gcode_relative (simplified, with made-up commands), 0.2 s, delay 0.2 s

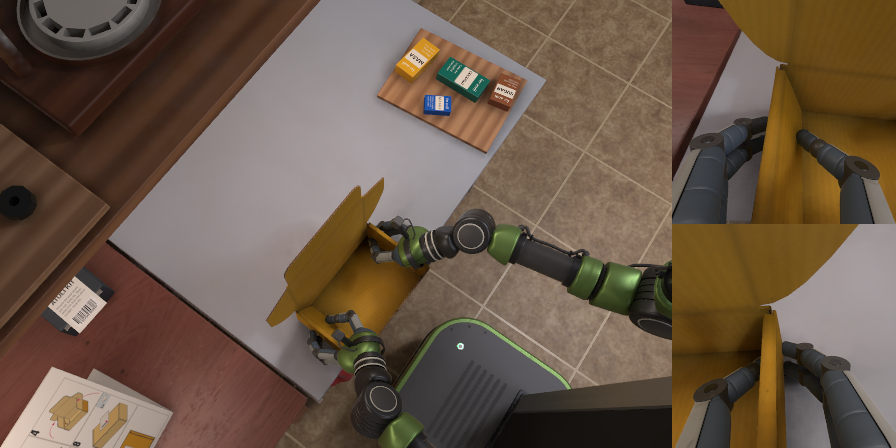R 474 -117 776, 71 -1 -70, -1 -100 0, 4, tips 0 -17 144, 12 4 147, -12 4 145. L 449 115 789, 76 -2 -65, -3 -100 0, 26, tips 0 21 144, 12 -22 146, -12 -22 146. Base. Camera 330 244 1994, 18 -26 -95, -81 -59 0

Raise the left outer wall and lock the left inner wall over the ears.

T1 G91 G1 X0.0 Y0.0 Z0.0 A0.0 B0.0 C0.0 S0.4
T2 G91 G1 X9.5 Y-0.1 Z-8.1 A0.1 B5.0 C0.2 S28.7
T2 M100 (thumb) 0.0 2.1 0.3
T2 M100 (index) 0.0 -2.1 0.9
T2 M100 (middle) 0.0 -1.3 0.7
